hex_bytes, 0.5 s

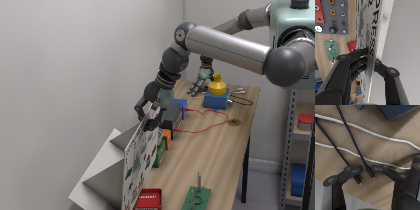R 234 1054 2284, -2 100 0, -87 -1 -50, 18, tips 0 -19 129, 23 103 129, 0 16 130, -23 101 131. L -59 656 1207, -40 91 10, -88 -41 23, 0, tips 0 9 144, 23 -7 146, 0 -7 146, -23 -6 146. Base. Camera 1056, -2 44 90, 100 4 0

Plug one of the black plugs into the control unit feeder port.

8078038367FF80D803DBC80080E7FC80080080080080D80A8008008008077FB7FE800800800FFF800800800800800800800800800800800800800800800
